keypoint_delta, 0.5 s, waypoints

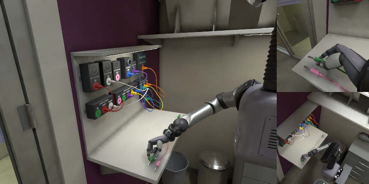R 42 504 624, -29 65 -71, -92 1 39, 2, tips 12 29 105, 13 50 106, 5 37 57, -8 34 51. Base. Camera 534, -1 30 96, 100 4 0

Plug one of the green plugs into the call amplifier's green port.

R500491499493503506501502502t501509498i501491497m500500499r500501499 B500500500
